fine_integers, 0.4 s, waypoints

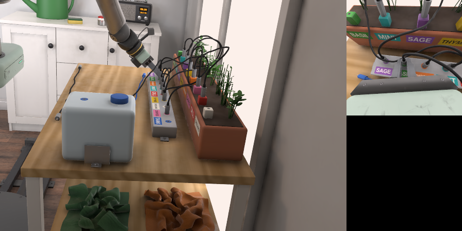R 647 164 63, 71 14 -69, 21 -98 1, 13. Base. Camera 540 -1276 470, 12 92 -37, 99 -9 10
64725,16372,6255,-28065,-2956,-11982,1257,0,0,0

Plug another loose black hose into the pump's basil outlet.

64643,16315,3509,-28381,-3006,-11380,45,-2,-61,1
